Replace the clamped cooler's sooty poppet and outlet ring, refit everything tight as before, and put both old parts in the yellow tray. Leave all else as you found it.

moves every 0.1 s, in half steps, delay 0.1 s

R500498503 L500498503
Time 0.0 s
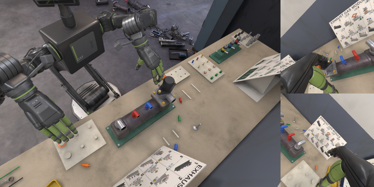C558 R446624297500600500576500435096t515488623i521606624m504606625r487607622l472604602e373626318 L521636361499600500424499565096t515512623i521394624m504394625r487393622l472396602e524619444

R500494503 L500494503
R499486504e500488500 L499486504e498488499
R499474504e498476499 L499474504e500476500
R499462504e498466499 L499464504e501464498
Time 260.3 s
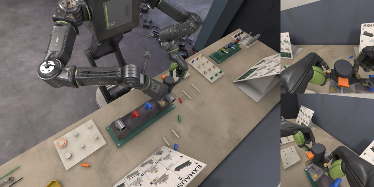C558 R537651348518590540591500459003t515534624i515561626m506544574r490540566l478540559e431616343 L557651365482590460409500541002t515465624i516440625m507456573r490460565l479461559e589628452

Rt501502499i501495498m500500497r500500497l501500498 Lm500500497r500500497l501500497
R497500503500512500500 L499498502500512500500m500500497r500500497l501500497
R495500503499540502500t500504499i500494499m500500497r500500497l500500497e489506501 L503500500500542500500m500500497
R492500507499564502500m500500497r500500497e491530505 L504500498502566501500m500500497r500500497l500500498
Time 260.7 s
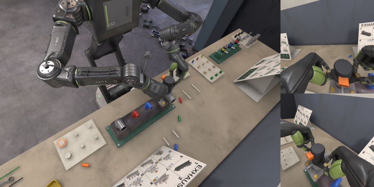C558 R537651348521590539588501452003t515534624i516560625m506544572r490540563l479540557e430616343 L557651365479590462412500548002t515465624i516440625m507456570r490460561l479461555e589628453

R492500509500578500500i501494499m500500497l500500498e508546509 L504500498503578500500
R494500508500584500500t500504499i501492498m500500497r500501498l500501498e532536508 L503502497500584500500m500500497r500499498l500499498
R495500506500586500500m500500497r500501498l501501498e553520507 L501502496500584500500e514478524
R495500509500584500500m500500497r500501498l501501498 L501502496500582500500
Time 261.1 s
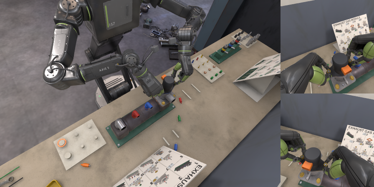C558 R537651349540590517539500408002t515535624i516559626m506544568r490541560l478540554e435624345 L558651364460590484462499592002t515464624i516440625m507456566r490459559l479460553e595623465

R494498508499566502500m500500497r500501498l500501498 L501500496499564502500t500495499m500500498r500499499l500499499
R496498505499534502500 L498500499499534502500
Rr500501499 L497500500
Rt500505498
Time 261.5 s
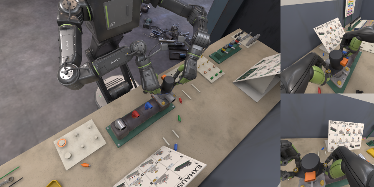C558 R537651349544590504509500400002t515535624i516559626m507544565r490542558l478541552e443625346 L558651364456590496491500600002t516465624i516441625m507456564r490459558l478459552e595623463

hold
Rt500503499i501496499 Lt499497499i500503499
Rt500501500i500499500 Lt500499500i500501500
Rt500498500i500502500 Lt500502500i500498500
Rt500496500i499504499 Lt500504500i500496500
Rt500495500i499504499 Lt500504500i500496500
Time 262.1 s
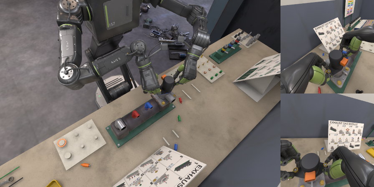C558 R536651349544590504510500400004t515533624i516561626m507544565r490542558l478541552e444625346 L558651364456590496490500600004t516467624i516439625m507456564r490458558l478459552e595623463

Rt500497500i499503500
Ri500502500m500500502r500499503l500499502
Rm500500504r500499505 Li499498500
R498498499500484500500t500499500l501498503 L497498503500484500500
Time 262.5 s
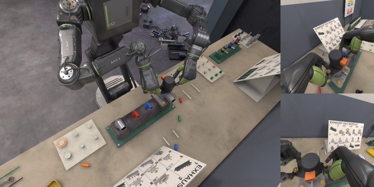C558 R536651349543590504510500400009t515530624i515564625m507544565r490542559l478541553e444625346 L558651364456590496491500600009t516470624i516437625m507456564r490458558l478459552e595623463

R500500497500454500500r499500503l500499502 L498498506501452498500
R498500496503428500500t500499501m500500502r500500502e435486491 L495498509501428498500t500501500i500501500m500500502r500500502l500500502
R499496494503416500500m500500502r500500502l500500502 L494496508498418499500i500501500m500501504r500501502e493514492
R502494494501414498500m500500502r500500502 L492494507497414500500m500500504r500501504e485520467
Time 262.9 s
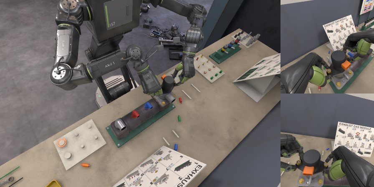C558 R537652349537590521547501412011t515529624i515565625m507544569r490541564l478540556e432623344 L558651365462590481453499589010t516470624i515435625m507456565r490459559l478459553e595623465

R504496495500416497500m500500502e481478495 L492496504497416500500m499500503r500501505l501502503e479516447
R504496495500420497500t500502500m500500504r500499501l501500503 L495496503499420502500t499499500m499500507l501501505e471510430
R505492497501444496500t500506500i500497501 L496494502500442500500t499495500i500504500r500500504l501501505
R503496503501474496500 L497496503501474498500
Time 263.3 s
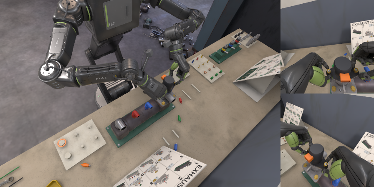C558 R537651348519590539588501453010t515530625i515565625m507543573r490540566l479539559e431620344 L557651365479590461412500547009t515470624i515436625m506457571r490460564l479461558e590626454

Ri500495500 Lt500495500i501505500
Rt500503499i500496499 L499498504500500500500t500497499i500503499
Rt500508498i501492498m500500498r500501498l500500498 Lt501493498i501507498m500500497r500500498l500500498
R499498502t501508498m500500497r500500497 Lr500500497
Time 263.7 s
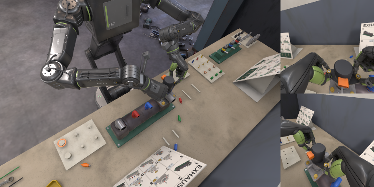C558 R537651349518590540591500459003t515535624i515561626m507544574r490540566l479539560e431620344 L557650365482590460409500541003t515466624i515439625m506456574r490460566l479461559e590626453

R496498502500520503500i501492498m500500497r500500497l500500497 L500500500500520500500m500500497l500500497
R495500503500552503500m500500497r500500497e489518504 L503500500502552501500m500500497r500500497
R492500507499572502500i501493498m500500497r500500497l501500498e500542510 L504500498502574501500m500500497r500500497l501500498
R492500507499582502500t500505498i501494498m500500497r500500497l501501498e515538510 L503502497500582500500m500500497r500500497l501499498
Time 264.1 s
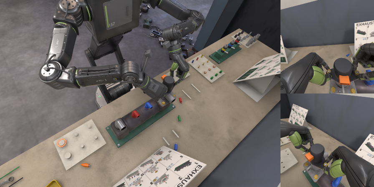C558 R537651349524590536582501443001t515536624i516560626m507544571r490540562l479539557e430621344 L558651365475590465418499557002t515465624i516440625m506456571r490460563l479461557e592625458

R495500506500586500500t500504499i501494498m500500497r500501498l500501498e538524507 L503502497500586500500
R495498506500584500500t500503499i501495498e558514508 L501502496500582500500i501506498m500500497r500499497l500500498e510478510
R495498506500580500500t500505499i501494499l500500499e569506507 L501502496500578500500t500495499m500500498r500500498l500500498
R495498506498554499500t500502499i500497499e555494506 L500500497500554500500t500498499i501502499m500500499r500500499l500500499
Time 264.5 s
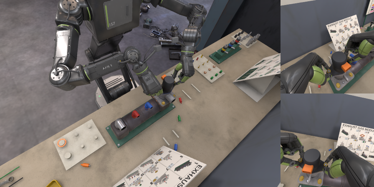C558 R537651349542590512527501404002t515536624i516560625m507544567r490541560l479540554e441628346 L558651364458590489473499596002t516465624i516440625m506456567r491459559l479460554e596620465

R496498502497522500500t500500499i500501500m500500501r500499500l500500501 L498498499499522502500t499500500i500499500m500500502r500500502l500500501
Rt500498500i499503500 Lt499502500i499497500r500500502
R496498502502500501500t500496500i499505500 Lt500503500i499496500
Rl501500500 Lt500503500
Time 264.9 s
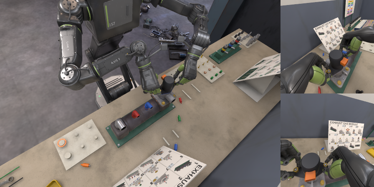C558 R536651349544590504510500400004t515534624i515562626m507544568r490540560l478540555e444627346 L558651364456590496490500600004t516466624i516438625m506456568r491460560l479460554e595621464

R499498502500500500500t500496500i500502500m500500502r500500502l501500501 L497500500t500503500m500500501r500500501l501500501
Rm500499503l500500502 Lm500501503r500500502l500500502
R499498502t500498500m499499504 Lt500502500m500501504r500501503l500500503
R498498499500476500500r500500502l500500502 L496498505501478498500r500500502l500500502e501506506
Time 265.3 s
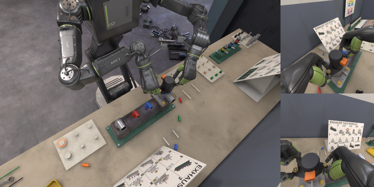C558 R536651349544590504510500400009t515530624i515565626m507544569r491540561l479540556e444627347 L558651364456590496490500599008t516469624i515436625m506456569r491460561l479460555e595621464

R500498497500444500500m500500502r500500502 L495498506501446498500r500500502l500500502e497526510
R499498494500426500500m500500502r500500502 L494496508500426500500e491540505
R499498494501418498500r500500502l500499501 L494496508498418499500m500499501r499500502e486532486
R502496494501414498500m500501502r500500502 L493496505498414499500l500501501e483522463
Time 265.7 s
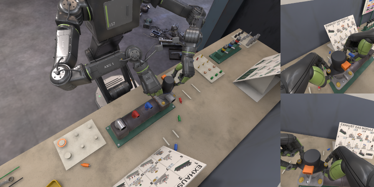C558 R537652349539590519543500410010t515529624i515565626m506543573r490540564l479540558e435625345 L558651365460590482458499591009t516471624i515436625m506457572r491460564l479460558e595625465

R505496494501416498500e485476493 L493496505497416500500m500500502e476516444
R505494494501424498500t500503500i500496500l501500501 L493496505499422502500t499497500i500502500r500500501l500501501e473504435
R504492498501450496500t500504500i500494500 L495496503500450500500t499496500i500503500e480492448
Rt500504500i500494500 L497498503501480498500
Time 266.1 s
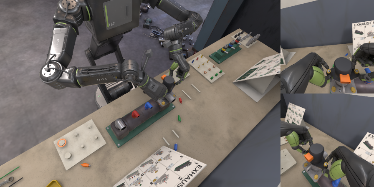C558 R537651348519590539589501455008t515530624i515563626m507544574r491540565l479539559e431621344 L557651365480589460411500545008t515469624i515436625m507457574r490460566l478461559e589628453

R499498504498496499500t500504500 Lt500496500i500503500
Rt500502499i501495498m500500499 Li500503500
Rt500504499i501493498m500500497r500500498l500500497 Lt500499500i500501500
Rt500502499i501495498r500500497 Lt501496499i501504499m500500498r500499499l501499499
